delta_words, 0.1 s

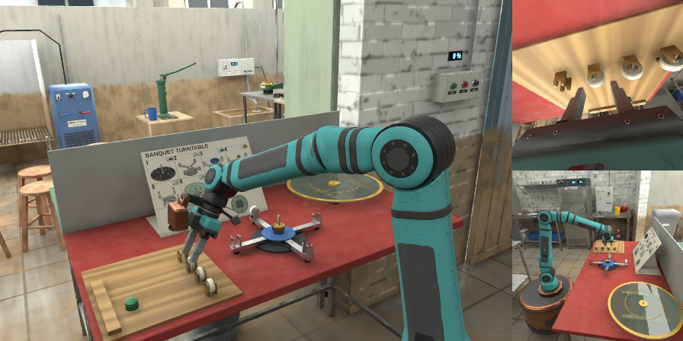R -200 564 1021, -43 87 -25, 50 0 -86, 47. Camera 626, -1 30 95, 100 3 0

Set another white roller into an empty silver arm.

R down 26
